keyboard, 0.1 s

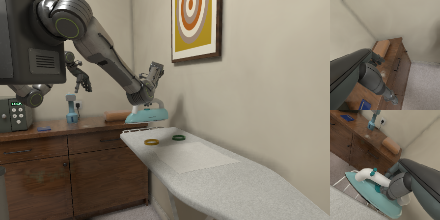R -119 167 1410, 0 100 -1, -46 1 89, 5, tips 19 44 146, 25 69 149, 5 65 148, -15 68 144, -31 76 130. L -561 80 1510, 0 100 0, -36 0 -93, 114, tips 18 13 147, 25 -124 148, 5 -124 149, -15 -125 145, -33 -123 122. Camera 1205, 0 15 99, 100 1 0

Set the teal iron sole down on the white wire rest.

R> a1 f9 w2 x5
